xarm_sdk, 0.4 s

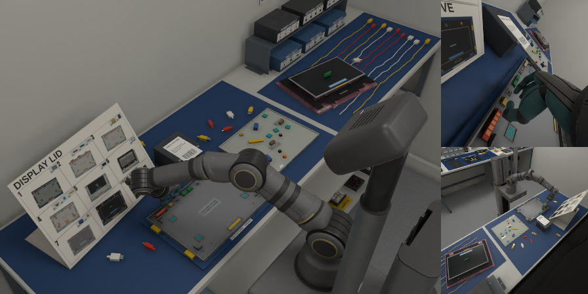R 548 98 35, 0 -1 -100, 1 -100 1, 11, tips 15 23 90, 15 55 91, 6 37 61. Base. Camera -203 731 1169, 48 -55 -68, -76 -65 0
arm.set_servo_cartesian([548.1, 97.8, 34.9, 179.7, -0.1, 0.4])
arm.set_gripper_position(111)
arm.move_thumb(14.7, 22.8, 90.3)
arm.move_index(14.6, 55.0, 91.2)
arm.move_middle(5.6, 36.9, 61.1)
base.move(0.0, 0.0, 0.0)

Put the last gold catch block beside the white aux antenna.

arm.set_servo_cartesian([548.8, 96.4, 50.8, 179.6, -0.1, 0.9])
arm.set_gripper_position(110)
arm.move_thumb(14.8, 22.8, 90.1)
arm.move_index(14.6, 56.0, 91.2)
arm.move_middle(5.6, 36.9, 62.4)
base.move(0.0, -0.1, 0.0)
